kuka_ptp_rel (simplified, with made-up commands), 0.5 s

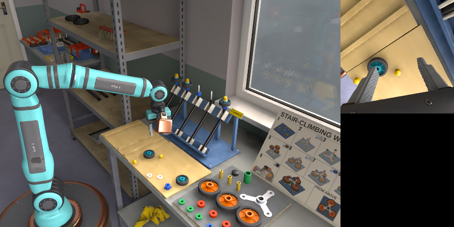R joints -60 -2 111 0 71 90, 342 485 116, 0 1 -100, 50 87 1, 69. Base. Camera 1237 -387 924, -60 63 -49, 74 68 -2

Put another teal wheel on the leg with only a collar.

PTP_REL {A1 2.50, A2 -2.87, A3 7.22, A4 -0.21, A5 -4.33, A6 1.63}
